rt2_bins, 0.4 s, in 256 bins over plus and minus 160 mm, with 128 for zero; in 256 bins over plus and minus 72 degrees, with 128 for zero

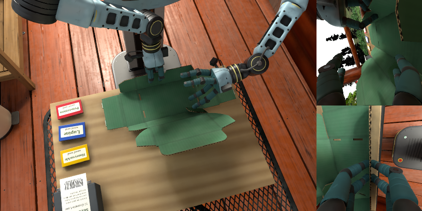R 340 -37 789, 30 0 -96, -96 -1 -30, 0, tips 19 -4 131, 19 8 130, -19 8 130, -19 -4 130. L 449 58 849, 7 -97 -25, 22 26 -94, 112, tips 19 65 131, 19 -66 131, -19 -66 131, -19 67 131. Base. Camera 773 -133 1560, -39 10 -92, 24 97 0

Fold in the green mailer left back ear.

0 128 128 128 128 128 128 255 128 128 128 128 128 128 128 128 128 128 128 128 113 140 136 128 128 128 0 128 128 128 128 128 128 128 128 128 128 128 128 128 128 128
